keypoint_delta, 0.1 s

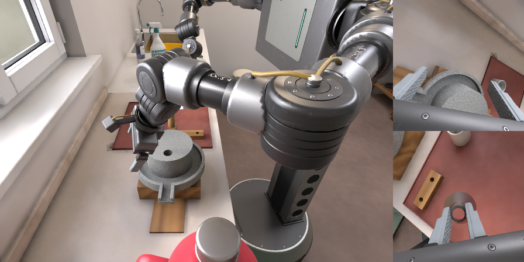R -55 532 925, -19 88 -43, -71 18 68, 24. L -166 427 467, -44 87 24, -19 -35 92, 104. Base. Camera 659, 0 62 79, 100 0 0

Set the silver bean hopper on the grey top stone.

R496485502481486491518482459 L512484520504468522493499556
